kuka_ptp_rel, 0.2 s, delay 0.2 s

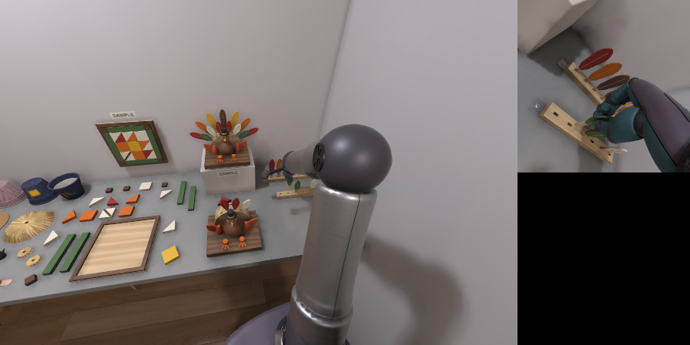R joints 30 25 12 103 -52 13 29, 573 -218 110, 2 -31 -95, 99 -16 7, 0, tips 15 40 124, 24 52 126, 7 55 125, -10 41 58, -22 41 52. Torso joints 545. Base. Head -20 40. Camera 22 124 681, 72 -26 -64, -34 -94 0

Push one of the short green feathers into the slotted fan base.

PTP_REL {A1 10.60, A2 -0.86, A3 11.13, A4 2.63, A5 9.25, A6 -0.04, A7 -6.11}
SET_ring({ring_x 0.0, ring_y 1.7, ring_z -0.4})
